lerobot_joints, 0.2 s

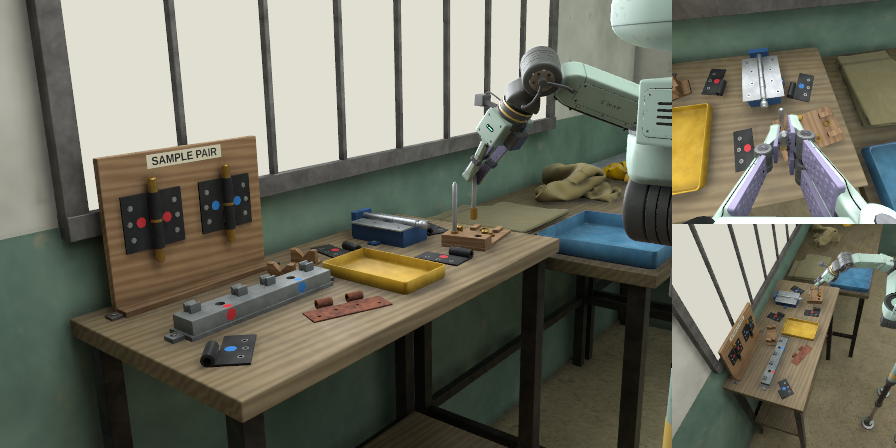R joints 75 92 -59 130 -96 87 47, 690 -53 161, 60 8 -79, 13 -99 0, 8. Torso joints 608. Base. Camera -300 841 390, 84 -49 -24, -51 -86 -4
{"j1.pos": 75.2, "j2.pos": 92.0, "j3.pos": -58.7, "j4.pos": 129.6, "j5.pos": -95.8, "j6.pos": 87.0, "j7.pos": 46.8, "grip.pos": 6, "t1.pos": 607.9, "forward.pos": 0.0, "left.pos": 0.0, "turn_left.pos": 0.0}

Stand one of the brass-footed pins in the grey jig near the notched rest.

{"j1.pos": 69.3, "j2.pos": 95.9, "j3.pos": -57.0, "j4.pos": 128.4, "j5.pos": -92.9, "j6.pos": 87.8, "j7.pos": 49.6, "grip.pos": 0, "t1.pos": 607.9, "forward.pos": 0.0, "left.pos": 0.0, "turn_left.pos": 0.0}
